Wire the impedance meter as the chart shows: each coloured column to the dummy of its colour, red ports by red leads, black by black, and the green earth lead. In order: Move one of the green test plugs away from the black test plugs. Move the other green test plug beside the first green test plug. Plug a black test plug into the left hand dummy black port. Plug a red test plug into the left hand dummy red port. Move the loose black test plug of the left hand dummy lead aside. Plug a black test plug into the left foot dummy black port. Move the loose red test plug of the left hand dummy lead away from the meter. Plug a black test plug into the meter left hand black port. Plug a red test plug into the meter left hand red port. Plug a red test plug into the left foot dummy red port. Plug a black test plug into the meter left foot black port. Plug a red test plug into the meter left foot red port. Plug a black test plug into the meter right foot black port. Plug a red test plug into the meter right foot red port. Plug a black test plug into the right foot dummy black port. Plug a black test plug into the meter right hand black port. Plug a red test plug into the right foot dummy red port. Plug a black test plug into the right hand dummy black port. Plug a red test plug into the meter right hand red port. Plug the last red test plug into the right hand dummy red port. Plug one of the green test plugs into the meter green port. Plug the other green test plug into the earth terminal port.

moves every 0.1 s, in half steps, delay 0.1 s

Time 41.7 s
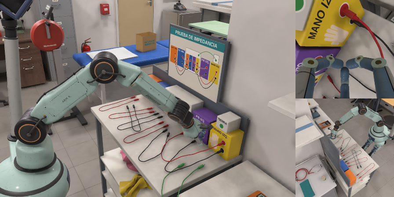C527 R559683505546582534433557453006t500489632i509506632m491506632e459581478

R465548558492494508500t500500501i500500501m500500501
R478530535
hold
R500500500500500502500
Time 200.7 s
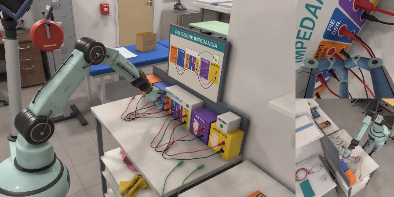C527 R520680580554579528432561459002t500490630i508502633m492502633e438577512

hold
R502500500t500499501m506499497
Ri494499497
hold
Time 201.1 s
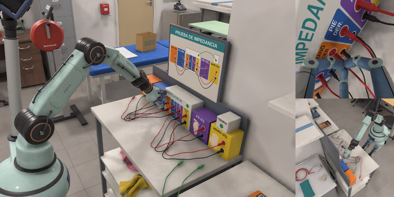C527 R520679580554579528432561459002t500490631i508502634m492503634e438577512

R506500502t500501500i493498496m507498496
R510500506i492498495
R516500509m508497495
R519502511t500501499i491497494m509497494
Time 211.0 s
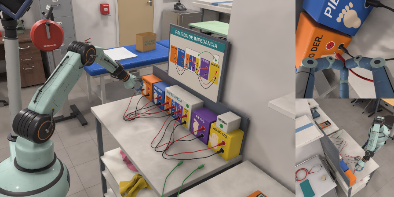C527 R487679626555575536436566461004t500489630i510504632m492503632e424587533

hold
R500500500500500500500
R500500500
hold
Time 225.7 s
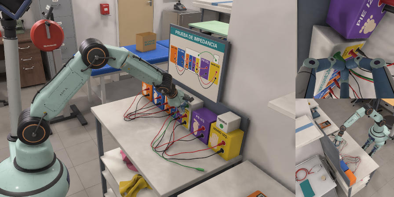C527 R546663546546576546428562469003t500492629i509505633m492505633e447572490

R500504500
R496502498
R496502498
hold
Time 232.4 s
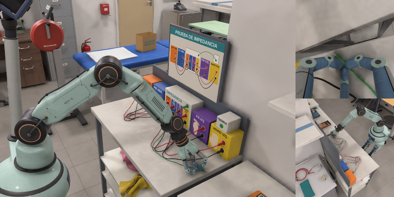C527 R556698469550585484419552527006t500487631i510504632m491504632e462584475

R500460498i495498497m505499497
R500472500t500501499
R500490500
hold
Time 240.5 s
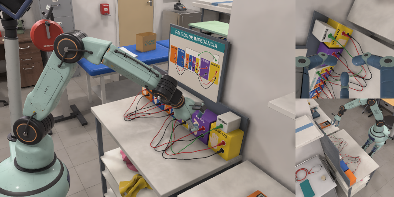C527 R545638473557576532431565468035t500475632i522513633m478513633e429555466

R477500487
hold
R502500500500500502500
hold
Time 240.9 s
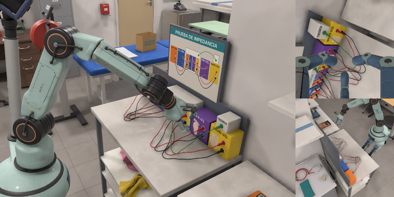C527 R541638470555578530429563469035t500475632i522513633m478513633e427554466

R500500500
hold
hold
hold
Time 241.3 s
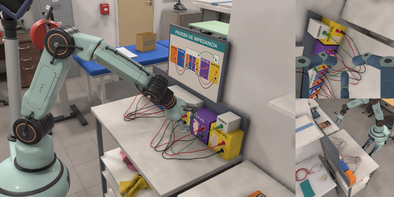C527 R541638470555578530428563469035t500475632i522513633m478513633e427554466

hold
hold
hold
hold
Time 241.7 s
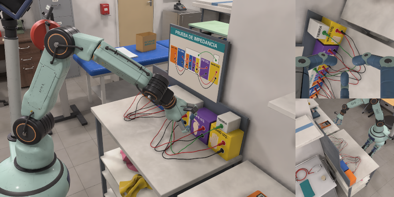C527 R541638470555578530428563469035t500475632i522513633m478513633e427554466

done
